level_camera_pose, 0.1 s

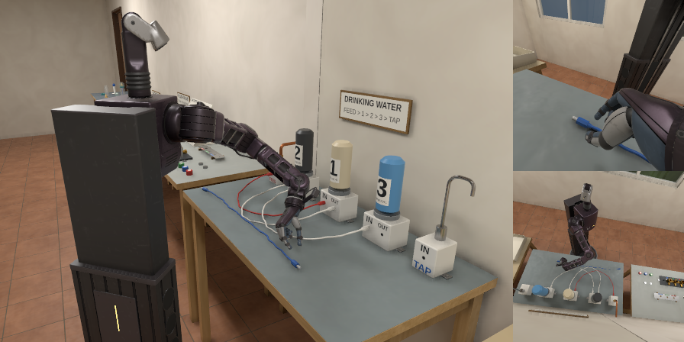R 110 582 1024, 28 85 -45, -86 1 -51, 13, tips 13 21 104, 13 57 105, 6 36 62, -8 34 56, -18 33 50. Base. Camera 636, 0 32 95, 100 1 0
R527645506528585455414501449013t500500500i500500500m500500500r500500500l500500500 B500500500

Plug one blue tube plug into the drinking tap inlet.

R526646506527585454413501451013r500500499
